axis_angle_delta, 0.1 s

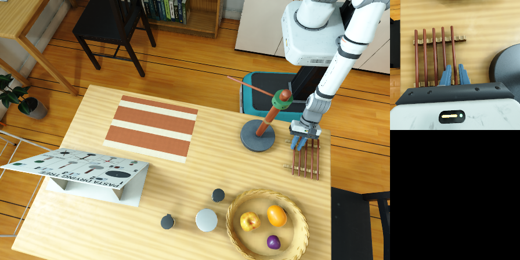R 140 617 785, 8 51 -86, 99 -16 0, 18. Base. Camera 552 942 1719, 4 -38 -93, -100 -6 -2

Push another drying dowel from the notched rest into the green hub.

position: 0.1 0.6 -1.1; rotation: 0.96 -0.24 0.15 0.1
